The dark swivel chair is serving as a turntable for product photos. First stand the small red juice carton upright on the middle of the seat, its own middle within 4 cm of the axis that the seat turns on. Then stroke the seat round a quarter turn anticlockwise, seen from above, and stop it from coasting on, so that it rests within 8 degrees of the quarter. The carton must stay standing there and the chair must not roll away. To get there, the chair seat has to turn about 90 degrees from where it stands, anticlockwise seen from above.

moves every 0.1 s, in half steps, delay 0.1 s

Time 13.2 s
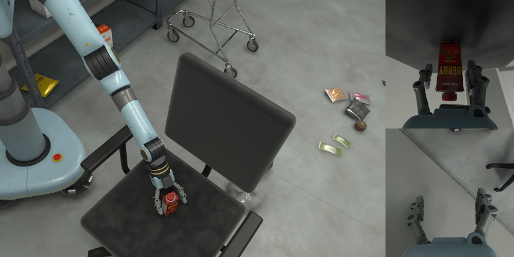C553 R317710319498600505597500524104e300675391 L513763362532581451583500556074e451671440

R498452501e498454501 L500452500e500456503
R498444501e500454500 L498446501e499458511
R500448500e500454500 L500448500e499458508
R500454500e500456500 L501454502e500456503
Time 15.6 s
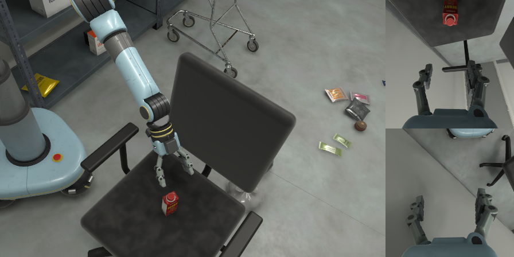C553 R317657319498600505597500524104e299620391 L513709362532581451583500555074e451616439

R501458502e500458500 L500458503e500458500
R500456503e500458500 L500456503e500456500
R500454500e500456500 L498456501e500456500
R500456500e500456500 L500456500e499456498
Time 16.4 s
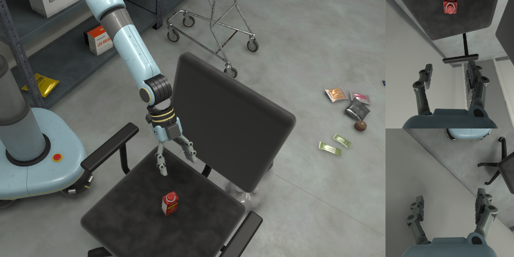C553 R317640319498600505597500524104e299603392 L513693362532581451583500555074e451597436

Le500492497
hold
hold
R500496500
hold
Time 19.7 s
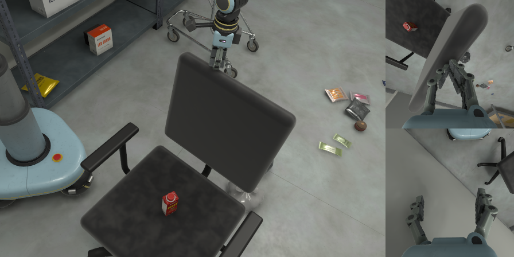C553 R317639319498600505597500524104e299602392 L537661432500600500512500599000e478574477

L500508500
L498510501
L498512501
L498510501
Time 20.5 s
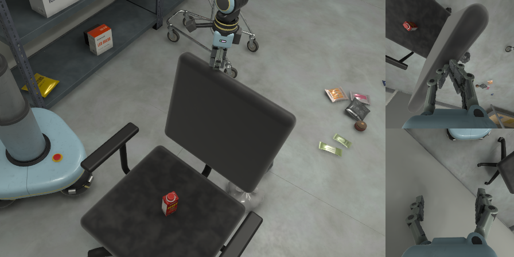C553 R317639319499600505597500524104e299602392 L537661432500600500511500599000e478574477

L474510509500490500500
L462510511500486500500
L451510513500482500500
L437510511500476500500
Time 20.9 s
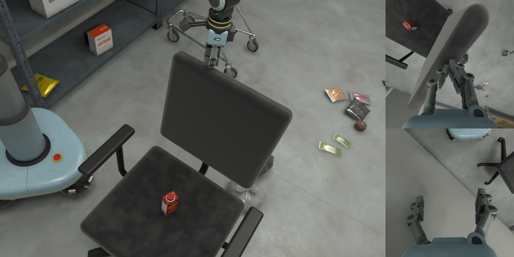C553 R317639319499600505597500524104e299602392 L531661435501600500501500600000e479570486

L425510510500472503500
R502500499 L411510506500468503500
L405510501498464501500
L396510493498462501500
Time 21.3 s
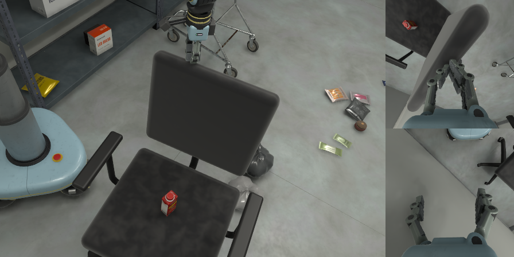C553 R317639320499600505597500524104e299602391 L514661438501600501479500598000e481559494

L393510488498460504500
L395508481498460504500
L400508477498460501500
L402508470498460501500
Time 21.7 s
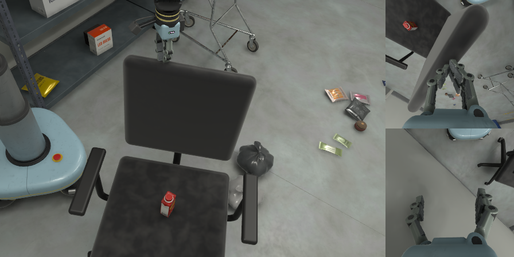C553 R317639319499600505597500524104e299602391 L493661435501600501453499588000e482553496

R502500499 L402506464498458501500
L406506456498458501500
L408506449498460501500
L411508444498460501500
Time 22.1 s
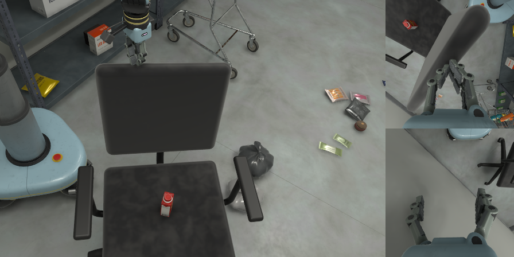C553 R317639319498600505597500524104e299602391 L474660428500600501429499571000e473571500

L415508438497460500500
L421508430497460500500
L427508425498460501500
L435508422498460501500
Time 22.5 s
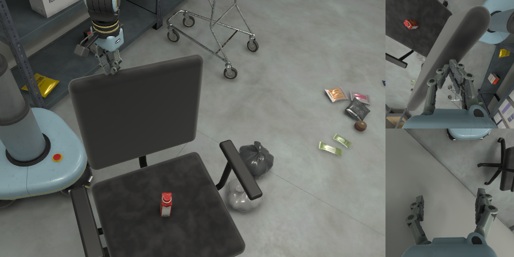C553 R317639319499600505597500524104e299602392 L458660415500600501412500548000e454595494

L442508421498462501500
L453508422497466500500
L462508430497470500500
L473508439497474500500
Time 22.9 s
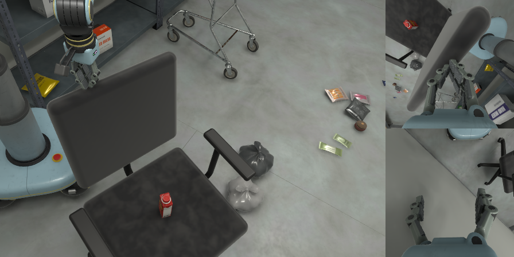C553 R317639319499600505597500524104e299602392 L447659400500600501403500526000e436609479

L480510449500478500500
L488510461500484500500
L494508471500488500500
L500510482499492498500
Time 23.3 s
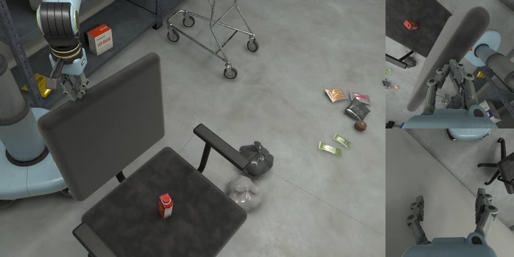C553 R317639319499600505597500524104e299602392 L443659392499600501401499514000e429613470

L504510489499494498500
L505508496
hold
hold
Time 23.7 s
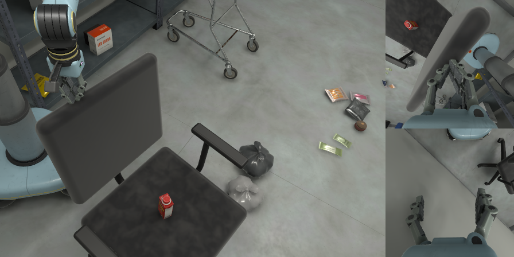C553 R317639319499600505597500524104e299602392 L442659391500600500401500511000e428613469

hold
L503484497499500498500
L505464496497500497540
L506440492493500498540
L505426488491500495540
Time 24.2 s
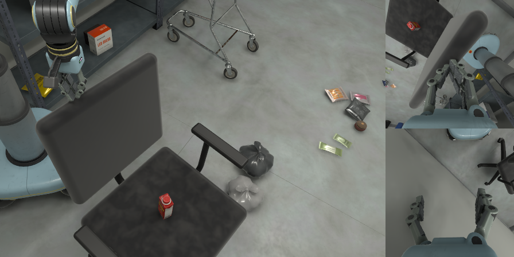C553 R317639319498600505597500524104e299602391 L443653390501600497401501511007e430612469

L507418481486500493540
L511422475485500492540
L515432472486500493540
L514446473488500495540
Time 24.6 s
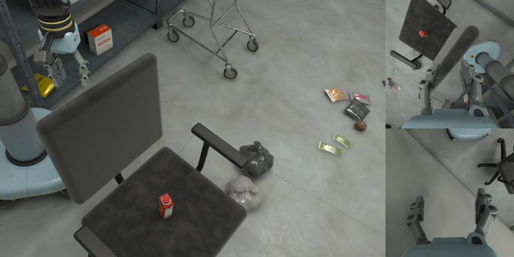C553 R317639319498600505597500524104e299602392 L446637386506599488401508511062e436611467

L509468482493500498540
L502488493499500498527
hold
hold
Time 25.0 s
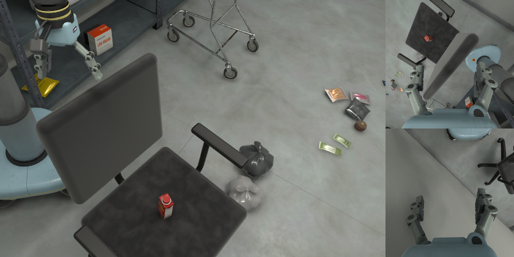C553 R317639319498600505597500524104e299602392 L447633383508599485401509511103e437610464

hold
hold
hold
hold
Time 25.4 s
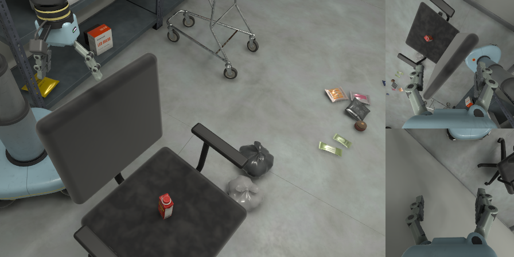C553 R317639319498600505597500524104e299602391 L447633383508599485401509511103e437610464

hold
hold
hold
hold
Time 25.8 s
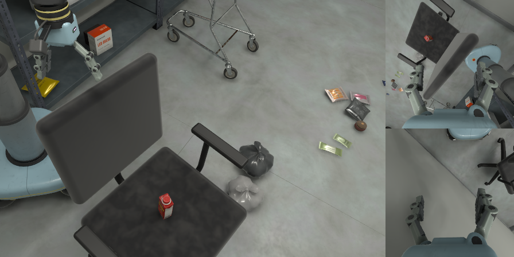C553 R317639319498600505597500524104e299602391 L447633383508599485401509511103e437610464

done
